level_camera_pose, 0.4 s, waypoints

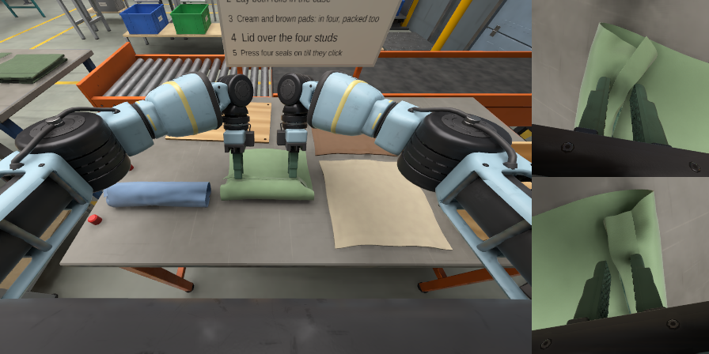R 74 417 334, 0 87 -50, -1 -50 -87, 22. L -75 418 332, 0 87 -49, -1 49 87, 22. Base. Head 0 53. Camera 476, 0 80 60, 100 0 0
R519604334500587450499450413022 L481605333500587451499549587022 B500500500 E500500

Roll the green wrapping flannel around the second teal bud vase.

R519604337500592461499461408030 L481605336500593462500538593030 E498500
